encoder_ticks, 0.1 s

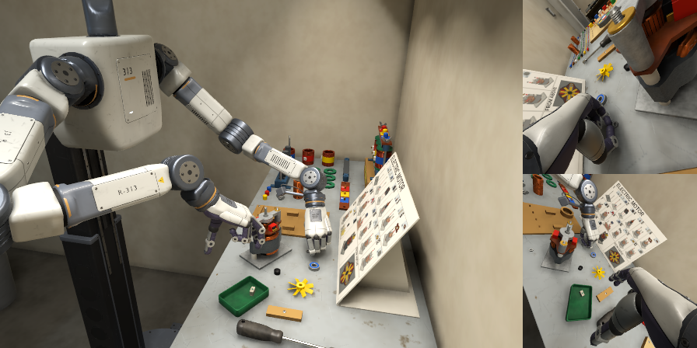R joints 34 64 -57 127 44 -57 32, 441 -202 180, -2 -1 -100, 86 50 -2, 96, tips 15 -11 123, 24 104 125, 6 102 126, -10 41 66, -22 39 59. L joints 41 13 -48 52 71 -56 -69, 598 64 -1, 7 1 -100, -18 98 0, 0, tips 18 -38 105, 19 -53 107, 7 -44 66, -10 -41 60, -22 -41 54. Torso joints 904. Base. Camera 668 -846 644, -22 89 -39, 97 24 -1
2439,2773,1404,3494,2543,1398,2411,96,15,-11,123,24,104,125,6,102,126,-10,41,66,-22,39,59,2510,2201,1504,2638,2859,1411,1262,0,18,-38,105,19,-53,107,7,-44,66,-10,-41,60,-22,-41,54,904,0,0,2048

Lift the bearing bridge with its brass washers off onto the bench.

2463,2767,1407,3499,2580,1384,2379,77,15,2,124,24,90,126,6,92,125,-10,40,67,-21,39,59,2510,2201,1504,2637,2859,1411,1261,7,17,-28,106,17,-65,108,6,-45,70,-10,-40,65,-22,-40,57,904,0,0,2048
